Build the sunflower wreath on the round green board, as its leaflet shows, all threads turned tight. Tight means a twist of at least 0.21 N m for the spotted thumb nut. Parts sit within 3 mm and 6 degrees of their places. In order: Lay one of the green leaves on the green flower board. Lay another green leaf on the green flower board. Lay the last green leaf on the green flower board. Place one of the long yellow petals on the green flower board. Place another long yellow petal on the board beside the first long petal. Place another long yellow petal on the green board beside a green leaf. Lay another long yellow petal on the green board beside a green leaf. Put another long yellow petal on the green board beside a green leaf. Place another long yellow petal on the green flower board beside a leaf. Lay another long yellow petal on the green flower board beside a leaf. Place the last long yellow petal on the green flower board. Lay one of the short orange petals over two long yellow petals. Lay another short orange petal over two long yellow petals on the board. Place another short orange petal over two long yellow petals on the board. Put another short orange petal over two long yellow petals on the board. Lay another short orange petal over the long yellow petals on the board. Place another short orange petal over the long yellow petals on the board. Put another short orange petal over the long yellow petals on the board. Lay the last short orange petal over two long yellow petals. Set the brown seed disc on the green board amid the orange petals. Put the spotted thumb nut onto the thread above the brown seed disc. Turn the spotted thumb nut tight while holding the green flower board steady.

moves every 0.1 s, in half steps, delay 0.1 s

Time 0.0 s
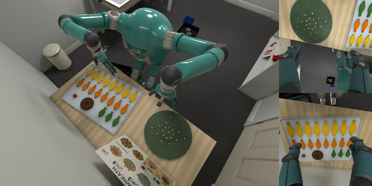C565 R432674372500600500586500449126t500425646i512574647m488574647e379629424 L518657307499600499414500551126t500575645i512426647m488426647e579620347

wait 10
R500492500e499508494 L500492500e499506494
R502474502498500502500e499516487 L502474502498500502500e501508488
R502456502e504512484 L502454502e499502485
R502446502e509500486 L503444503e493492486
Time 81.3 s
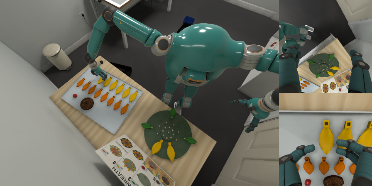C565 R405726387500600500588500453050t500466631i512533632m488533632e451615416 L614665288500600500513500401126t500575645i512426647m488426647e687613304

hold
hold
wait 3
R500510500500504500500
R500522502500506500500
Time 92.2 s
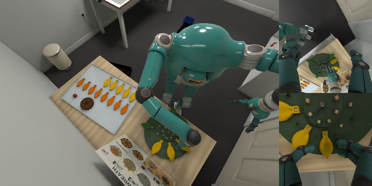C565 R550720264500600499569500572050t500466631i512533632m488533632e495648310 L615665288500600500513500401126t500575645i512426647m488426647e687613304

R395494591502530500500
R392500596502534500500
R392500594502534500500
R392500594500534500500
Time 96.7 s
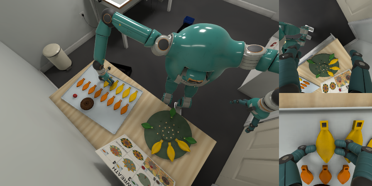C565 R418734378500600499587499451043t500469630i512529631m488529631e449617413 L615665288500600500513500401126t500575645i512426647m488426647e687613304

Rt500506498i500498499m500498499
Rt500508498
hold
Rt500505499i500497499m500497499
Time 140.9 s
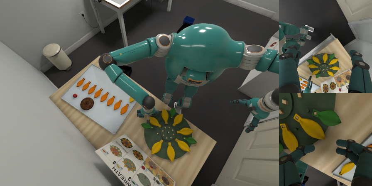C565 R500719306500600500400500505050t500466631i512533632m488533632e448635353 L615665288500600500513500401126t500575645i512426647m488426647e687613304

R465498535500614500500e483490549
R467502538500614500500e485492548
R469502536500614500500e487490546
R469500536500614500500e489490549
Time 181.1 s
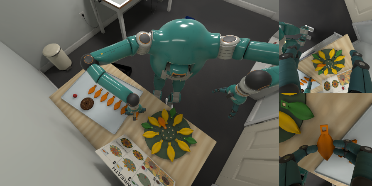C565 R483719307500600500402500480036t500473629i512526630m488527630e426636349 L598665305500600500524500403126t500575645i512426647m488426647e668613329

R606516438498388498500
R597522444498398500500
R583518451498416500500
R561518465498450500500
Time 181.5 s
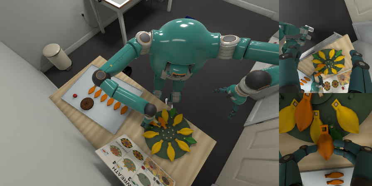C565 R505722295500600500446500416036t500473629i512526630m488527630e443642330 L598665304500600500524500403126t500575645i512426647m488426647e668613329

R543518475500482500500
R522514486
R507510495
R500506500498500500500
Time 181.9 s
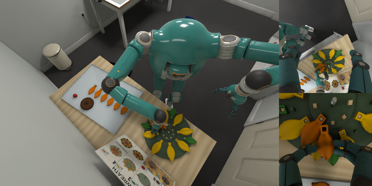C565 R515725289500600501466500406036t500473629i512526630m488527630e452646323 L598665305500600500524500403126t500575645i512426647m488426647e668613329

R498502502
hold
hold
hold
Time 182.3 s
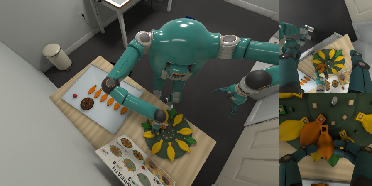C565 R515726289500600500467500406036t500473629i512526630m488527630e452646323 L598665305500600500524500403126t500575645i512426647m488426647e668613329

R501500486502500502500
R502500474503498507500
R502500472504498509500
R503502480503498507500
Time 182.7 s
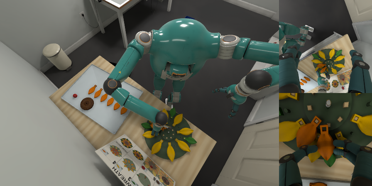C565 R516726285497600501467500405036t500473629i512526630m488527630e455646322 L598665305500600500524500403126t500575645i512426647m488426647e668613329

R498506489
R497510497500500502500
R498510500
R502508498
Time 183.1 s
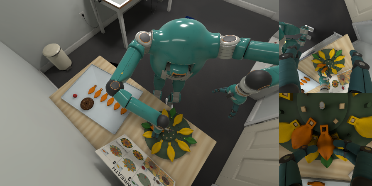C565 R515727283494600502468500405036t500473629i512525630m488527630e458647320 L598665305500600500524500403126t500575645i512426647m488426647e668613329

R502506500
R502506502t500503500m500497499
hold
R500504502
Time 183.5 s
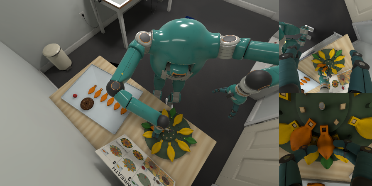C565 R516729283494600502468500405036t500473629i512525630m488526630e458648320 L598665305500600500524500403126t500575645i512426647m488426647e668613329

hold
hold
hold
Rt500501500i500499500m500499499
R498498500t500499500i500499500m500500499
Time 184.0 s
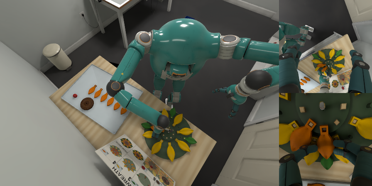C565 R516729283494600502467500405036t500473630i512525630m488526631e458648320 L598665305500600500524500403126t500575645i512426647m488426647e668613329

Rt500498500i500501500m500502500
Rt500497500i500503500m500503500
R500500500
Ri500503500
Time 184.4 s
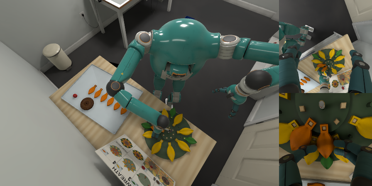C565 R515729283494600502468500405040t500471630i512527630m488528630e458648320 L598665305500600500524500403126t500575645i512426647m488426647e668613329

R500498500500500498500t500498500i500503501m500502501
R500486500497500493500
R498472502496500489500m500501500
R484460509498500491500i500501500
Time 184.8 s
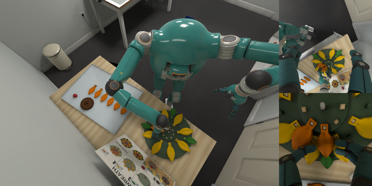C565 R515727284497600501468500405044t500469630i512530631m488530631e457647321 L598665304500600500524500403126t500575645i512426647m488426647e668613329

R469454520499506496500
R445462535500540500500e444464537
R426476545500578500500e433468550
R412488554500602500500
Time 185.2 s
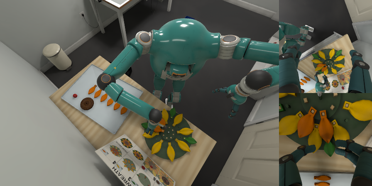C565 R507719289500600500450500414045t500468630i512531631m488530631e447641327 L598665305500600500524500403126t500575645i512426647m488426647e668613329

R407496557500610500500
R405500558502612500500
R405500558502614500500
R404500560500614500500e443476589
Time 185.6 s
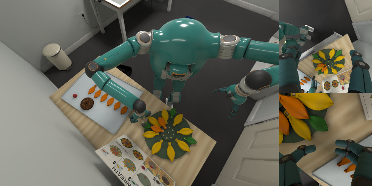C565 R487718301500600500403500477045t500468630i512531631m488530631e431637342 L598665305500600500524500403126t500575645i512426647m488426647e668613329

R407500559500614500500e448472595
R405500558500614500500e458476595
R402500560502616500500e466472597
R404498560502616500500
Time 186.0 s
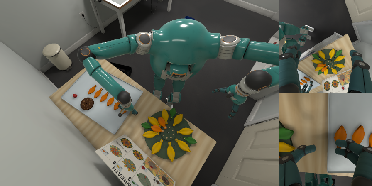C565 R466718313500600500418501558045t500468630i512531631m488530631e420632362 L598665305500600500524500403126t500575645i512426647m488426647e668614329

R407498559500614500500
R405502558500612500500
R405500558500612502500
R405500558502612500500
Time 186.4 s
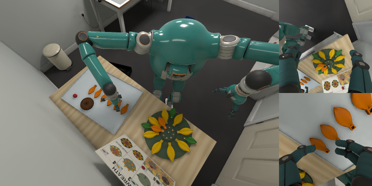C565 R445718326501600499489501599045t500468630i512531631m488530631e415626384 L598665305500600500524500403126t500575645i512426647m488426647e668613329

R405500558502614500500
R405500558500614500500
R403500558500614502500
R405500558500612502500e513482552
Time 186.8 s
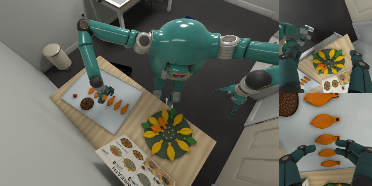C565 R428718337501600500559500581045t500468630i512531631m488530631e417620400 L598665305500600500524500403126t500575645i512426647m488426647e668613329

R405504558500612500500
R405510558500614500500
R404520560500612500500
R414522552500602502500
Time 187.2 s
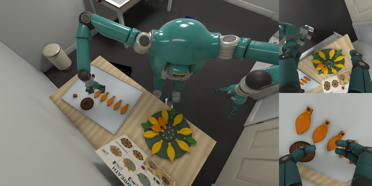C565 R404719351500600500600500499045t500468630i512531631m488530631e419617409 L598665305500600500524500403126t500575645i512426647m488426647e668613329

R426522545502584502500
R443520534500550500500
R459520527500518500500e495512497
R478516514
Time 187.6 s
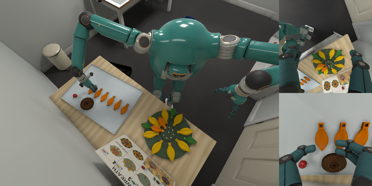C565 R390724360500600500587500450045t500468630i512531631m488530631e419616409 L598665305500600500524500403126t500575645i512426647m488426647e668613329

R495510503
hold
hold
hold
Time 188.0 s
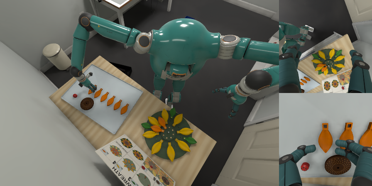C565 R388726361500600500587500450045t500468630i512531631m488530631e419618408 L598665305500600500524500403126t500575645i512426647m488426647e668613329

hold
hold
R500512500500504500500
R500522502500508500500
R500528502
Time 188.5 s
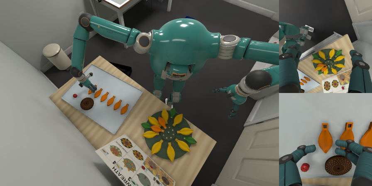C565 R388728361500600500586500449045t500468630i512531631m488530631e418618408 L598665305500600500524500403126t500575645i512426647m488426647e668613329

R500528500
R500526498
R500522500
R500514502
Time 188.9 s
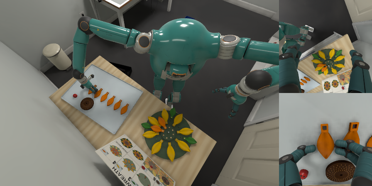C565 R388733361500600500585500448045t500468630i512531631m488530631e417620405 L598665305500600500524500403126t500575645i512426647m488426647e668613329

hold
Rm500501500
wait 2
Rt500503499i500499500m500499500
Rt500507499i500495500m500496500
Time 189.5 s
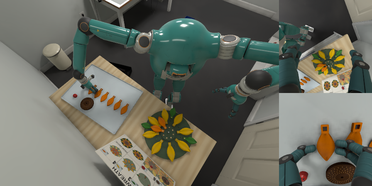C565 R388734361500600500585500447045t500468630i512531630m488531630e417621404 L598665305500600500524500403126t500575645i512426647m488426647e668613329

hold
Rt500504500i500495500m500495500
Rt500499500i500499500m500499500
Rt500501499i500499499m500498499
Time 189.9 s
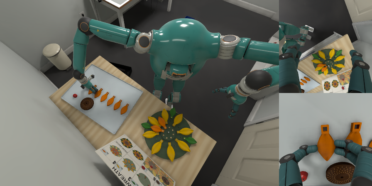C565 R388734361500600500585500447038t500473629i512528631m488529630e417621404 L598665305500600500524500403126t500575645i512426647m488426647e668613329

hold
Rt500503499i500498499m500497499
hold
hold
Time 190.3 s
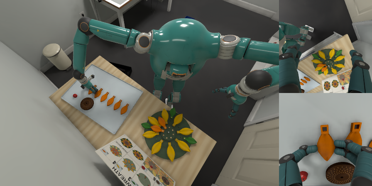C565 R388734361500600500585500448038t500473629i512527630m488528630e417621404 L598665305500600500524500403126t500575645i512426647m488426647e668613329

R500490500
R502476498
R510456492i500498500
R522446485500496500500
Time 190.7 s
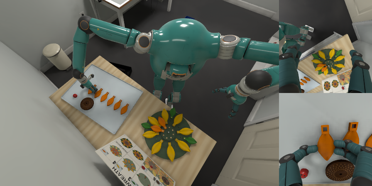C565 R389731361500600500585500447036t500473629i512526630m488527630e417620405 L597665305500600500524500403126t500575645i512426647m488426647e668613329

R539446472500470500500
R557456458500440500500m500497500
R567472450500416500500e501502506
R574484445502400500500t500503499i500498499
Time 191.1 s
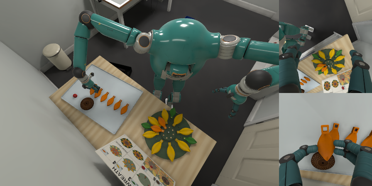C565 R398720354500600500597500475036t500473629i512526630m488527630e420616410 L598665305500600500524500403126t500575645i512426647m488426647e668613329

R577494444502394498500
R576500446500392498500
R574502445500394498500
R577502444500392498500
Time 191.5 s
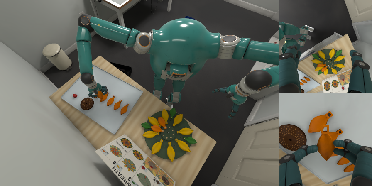C565 R412719344500600500591500542036t500473629i512526630m488527631e418618406 L598665305500600500524500403126t500575645i512426647m488426647e668613329

R574502445500394500500
R576500446498394500500
R576500446500394498500
R574500445500394498500
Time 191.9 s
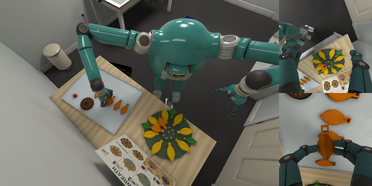C565 R431719331500600500524500597036t500473629i512526630m488527631e416622396 L598665305500600500524500403126t500575645i512426647m488426647e668613329

R574502445500394500500
R574500445500394500500e504520429
R576500446500394500500e510514422
R574500445498394500500e512516423
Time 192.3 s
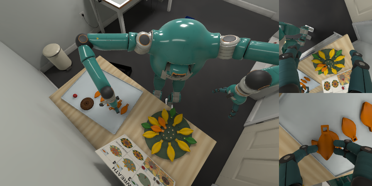C565 R447719319500600500448500585036t500473629i512526630m488527631e415628381 L597665305500600500524500403126t500575645i512426647m488426647e668613329

R574500447500394500500
R576502448500394498500
R574500445500394498500
R574500445500394500500
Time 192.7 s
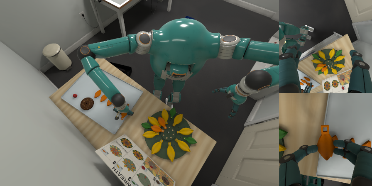C565 R463719308500600500403500523036t500473629i512526630m488527631e419632364 L598665305500600500524500403126t500575645i512426647m488426647e668613329

R577500444498392500500
R574500445498394500500e544514426
R574500445500394500500e550510425
R574500447500394500500e553512430
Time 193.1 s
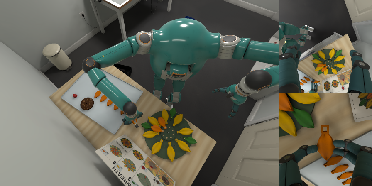C565 R479719296500600500415500447036t500473629i512526630m488527631e427636348 L598665305500600500524500403126t500575645i512426647m488426647e668613329

R576504448500392500500
R574506445498394500500
R574512445500394500500
R574516445500394500500
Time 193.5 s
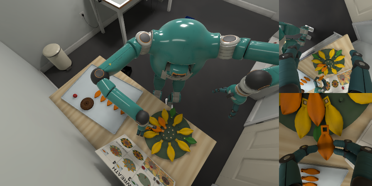C565 R495720284500600500478500402036t500473629i512526630m488527631e439640333 L598665305500600500524500403126t500575645i512426647m488426647e668613329

R568518452500404500500
R559516458498420500500
R547516466498452500500e550510470
R534516475
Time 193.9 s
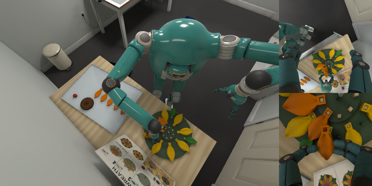C565 R509723274500600500541500409036t500473629i512526630m488527631e453645323 L598665305500600500524500403126t500575645i512426647m488426647e668613329

R518514486
R505508495
R500506500
hold
